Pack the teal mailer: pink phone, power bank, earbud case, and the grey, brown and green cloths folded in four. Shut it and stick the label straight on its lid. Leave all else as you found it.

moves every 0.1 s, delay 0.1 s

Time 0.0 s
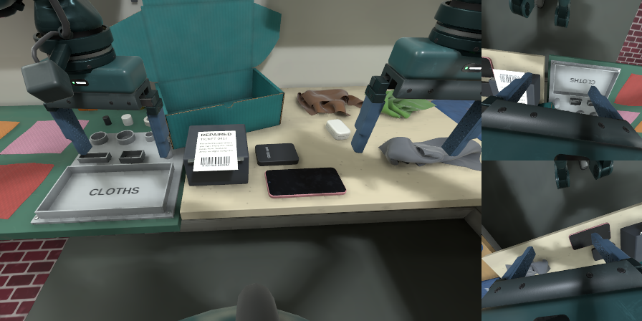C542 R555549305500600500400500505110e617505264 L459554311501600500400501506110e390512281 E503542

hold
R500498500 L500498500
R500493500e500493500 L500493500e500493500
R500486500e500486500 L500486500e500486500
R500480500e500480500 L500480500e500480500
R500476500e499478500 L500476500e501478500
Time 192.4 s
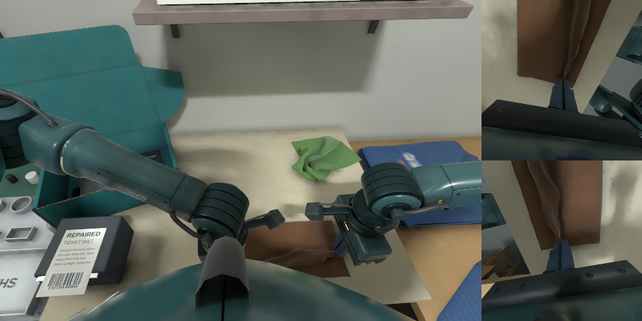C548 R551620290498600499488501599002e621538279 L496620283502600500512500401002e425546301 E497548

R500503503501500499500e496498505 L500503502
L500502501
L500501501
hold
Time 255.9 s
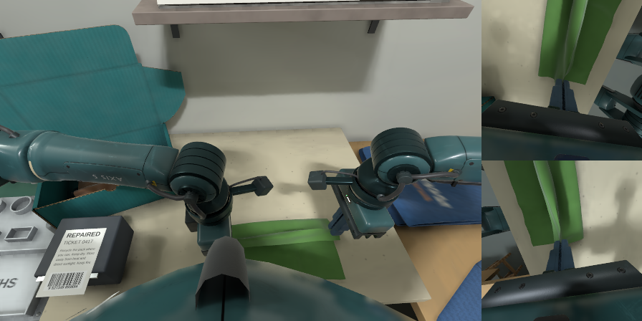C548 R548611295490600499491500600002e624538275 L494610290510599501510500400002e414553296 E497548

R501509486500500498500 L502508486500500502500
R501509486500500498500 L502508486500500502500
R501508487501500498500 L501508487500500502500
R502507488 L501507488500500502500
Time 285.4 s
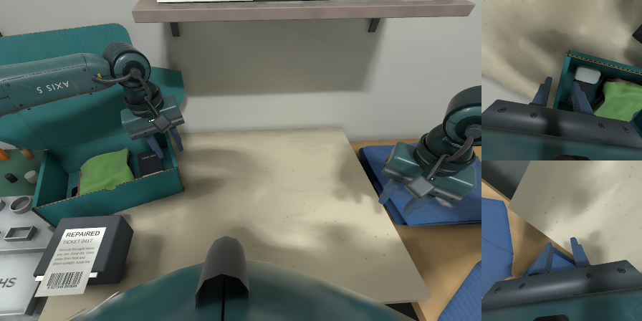C548 R577599305500600500416500554034e632535255 L460600342509600503408510463038e400537291 E497548

L500514500497500507500
L500510500498500505500
hold
hold
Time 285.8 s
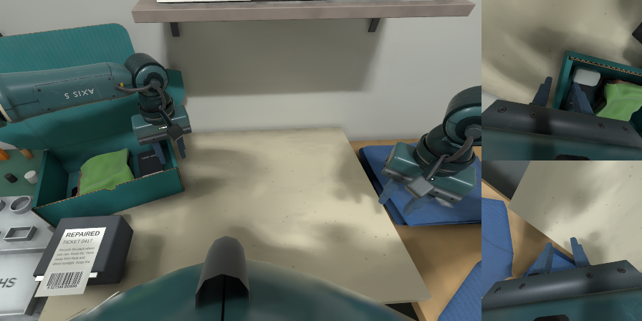C548 R577599305500600500416500554034e632535255 L460605342500600499407500463038e404538293 E497548

L500500500
hold
L500500500500500500462
hold
hold
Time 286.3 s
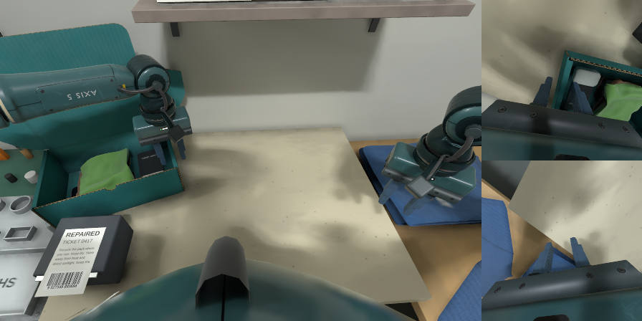C548 R577599305500600500416500554034e632535255 L460605342500600499407500463028e404539293 E497548

hold
hold
hold
hold
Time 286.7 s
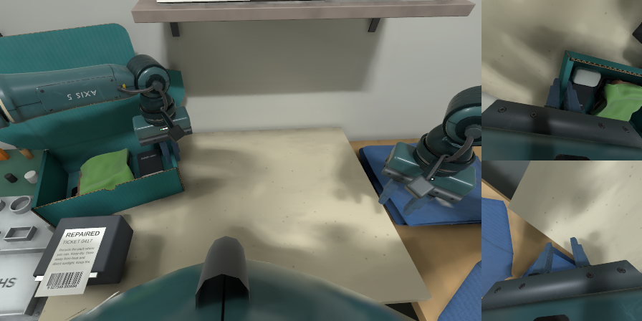C548 R577599305500600500416500554034e632535255 L460605342500600499407500463009e404538293 E497548

hold
L501500500
L504500499500501501500
L509500498500503501500
L515499498500504500500
L519499497500505500500
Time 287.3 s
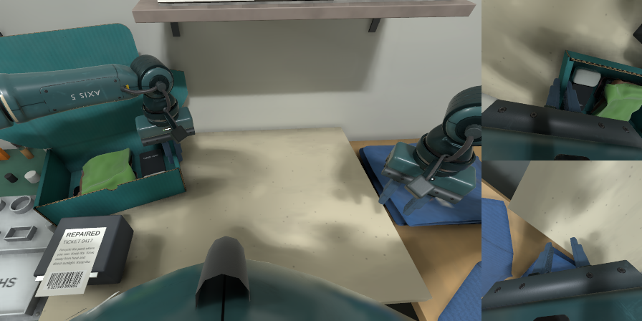C548 R577599305500600500416500554034e632535255 L463605342500600500406500466009e406539294 E497548

L520499497500505500500
L520499496500505500500
L520498496501505500500
L521499496501505500500
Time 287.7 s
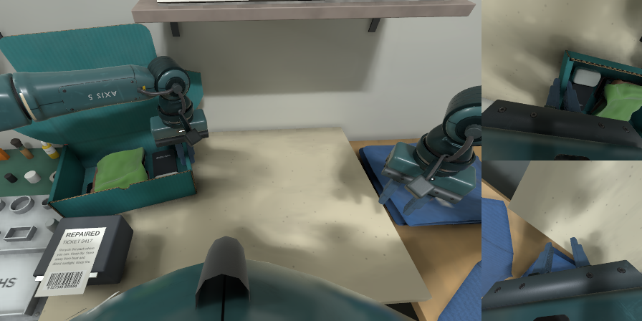C548 R577599305500600500416500554034e632535255 L471605340500600500404500473009e411539297 E497548

L521499496501504501500
L521499496500504501500
L520499496500504500500
L519499496500504500500
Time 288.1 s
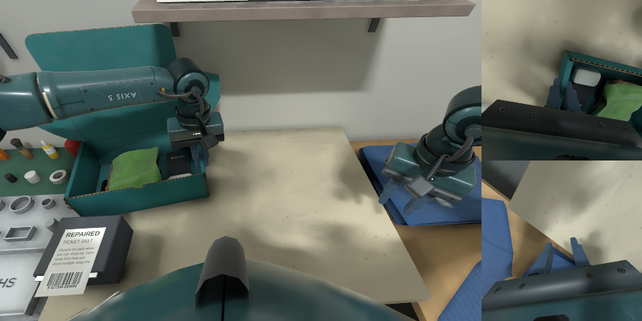C548 R577599305500600500416500554034e632535255 L480605338500600500402500478009e417539299 E497548

L520499495500504500500
L520499495500504501500
L520499495500504501500
L520499495500504500500
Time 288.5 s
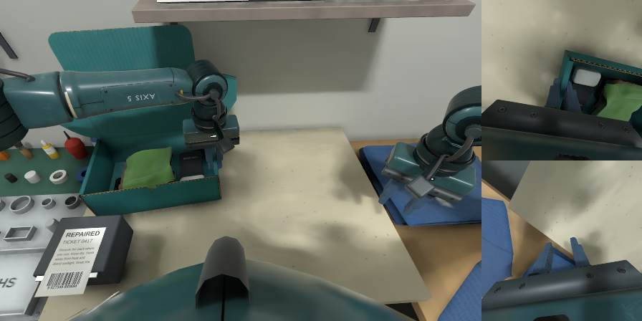C548 R577599305500600500416500554034e632535255 L487605336500600500401500483009e421539301 E497548

L520499495500503500500
L520499495500503500500
L520499494
L520499493500502500500
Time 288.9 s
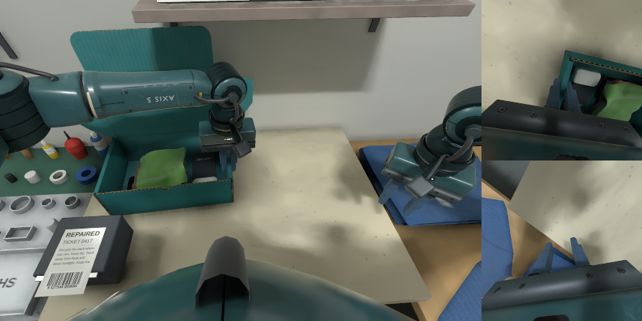C548 R577599305500600500416500554034e632535255 L497605334500600500401500488009e429540303 E497548

L520499493
L520499494500502500500
L519499494
L519499493500502501500
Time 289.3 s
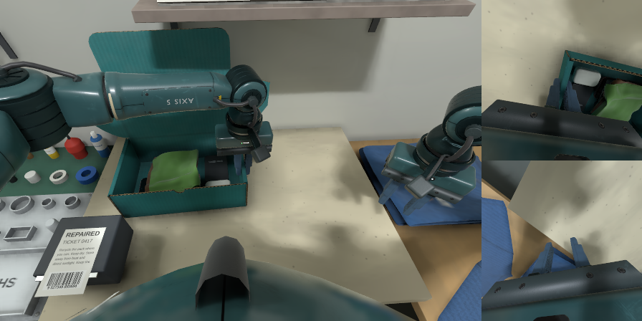C548 R577599305500600500416500554034e632535255 L505605331500600500401500490009e436540304 E497548

L519499493
L518499494501501500500
L515499495501501500500
L511499497
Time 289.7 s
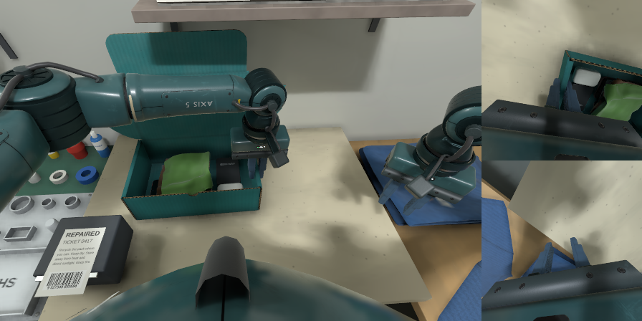C548 R577599305500600500416500554034e632535255 L512605329500600500400500492009e440541304 E497548

L507499498
hold
hold
hold
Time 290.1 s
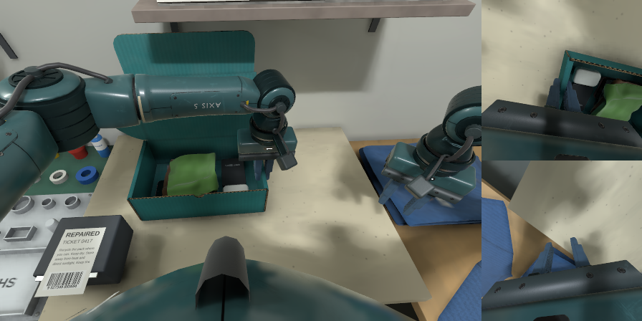C548 R577599305500600500416500554034e632535255 L514605328500600500400500492009e443541304 E497548

hold
hold
hold
L500498501
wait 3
L502499500
L505499500500501501500
L510499499
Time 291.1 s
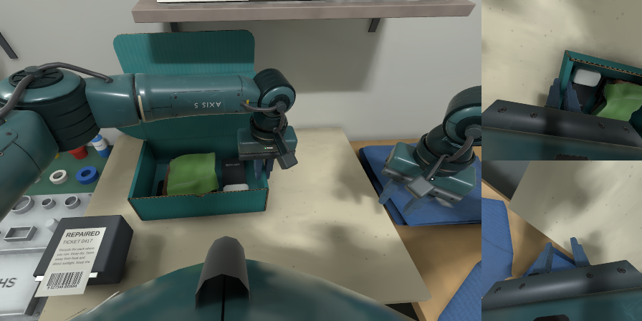C548 R577599305500600500416500554034e632535255 L515605328500600500400500492009e444541304 E497548

L514499498
L516499498501501501500
L516499498
L515499499
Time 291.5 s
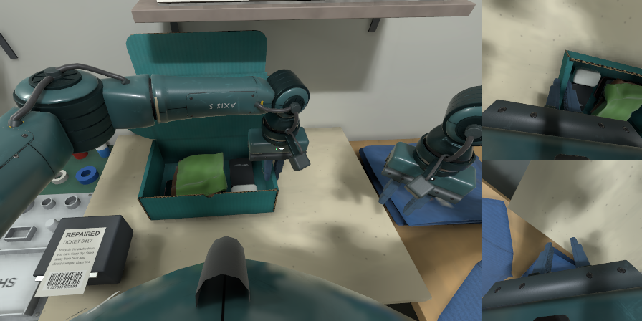C548 R577599305500600500416500554034e632535255 L521605328500600500400500494009e450541304 E497548

L515499499501501500500
L511499499
L507499499
L504499500
